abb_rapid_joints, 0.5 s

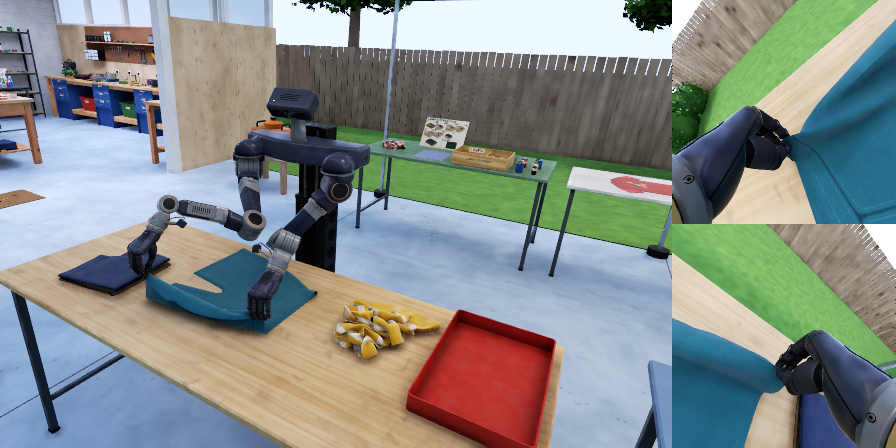R joints -37 61 66 85 -34 -75 -35, 621 -204 919, 6 0 -100, 100 -1 6, 0, tips 17 47 121, 21 59 127, 5 54 125, -12 49 122, -27 51 109. L joints -44 44 69 101 -20 -79 -36, 547 220 869, 6 1 -100, -100 1 -6, 0, tips 18 -49 121, 22 -62 127, 3 -52 123, -12 -50 122, -28 -52 109. Torso joints 545. Base. Camera 1412 965 1627, -81 -46 -37, -51 86 4
T_ROB_R: MoveAbsJ [-37.4,61.3,65.8,85.4,-34.1,-74.9,-34.9], vmax, fine, tool0;
T_ROB_R: g_MoveTo 0.0;
T_ROB_R: Set_thumb [16.9,47.4,120.9];
T_ROB_R: Set_index [21.5,59.1,126.9];
T_ROB_R: Set_middle [4.6,54.4,124.8];
T_ROB_R: Set_ring [-12.2,48.8,122.0];
T_ROB_R: Set_little [-27.2,51.0,109.1];
T_ROB_L: MoveAbsJ [-44.4,43.9,69.4,100.7,-20.2,-78.8,-36.4], vmax, fine, tool0;
T_ROB_L: g_MoveTo 0.0;
T_ROB_L: Set_thumb [18.4,-49.1,120.5];
T_ROB_L: Set_index [21.8,-62.0,127.2];
T_ROB_L: Set_middle [3.0,-51.9,123.2];
T_ROB_L: Set_ring [-12.1,-50.2,121.7];
T_ROB_L: Set_little [-27.9,-52.0,109.0];
Set_torso [544.8];
Set_base [0.0,0.0,0.0];

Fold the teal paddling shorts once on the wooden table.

T_ROB_R: MoveAbsJ [-43.0,62.5,64.8,100.8,-35.9,-85.3,-39.1], vmax, fine, tool0;
T_ROB_R: Set_thumb [21.5,79.5,99.8];
T_ROB_R: Set_index [19.2,29.3,112.7];
T_ROB_R: Set_middle [4.4,43.3,118.8];
T_ROB_R: Set_ring [-12.2,48.7,122.0];
T_ROB_L: MoveAbsJ [-47.8,43.5,70.7,109.4,-20.0,-84.2,-37.6], vmax, fine, tool0;
T_ROB_L: Set_thumb [21.4,-80.1,99.5];
T_ROB_L: Set_index [19.0,-29.0,112.2];
T_ROB_L: Set_middle [4.4,-45.1,119.1];
T_ROB_L: Set_ring [-12.1,-49.7,121.7];
T_ROB_L: Set_little [-27.8,-51.9,109.0];
Set_base [0.2,0.0,0.0];
